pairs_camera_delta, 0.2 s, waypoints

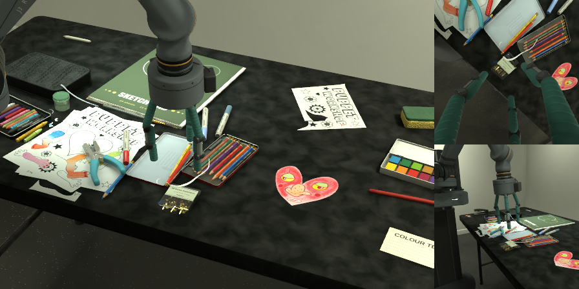R -72 15 1289, 1 77 64, 33 -60 72, 90. Base. Camera 873, 3 -83 -56

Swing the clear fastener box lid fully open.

position x=-1 y=+17 z=+11 | base forward=+0 left=+0 turn_left=+0.0
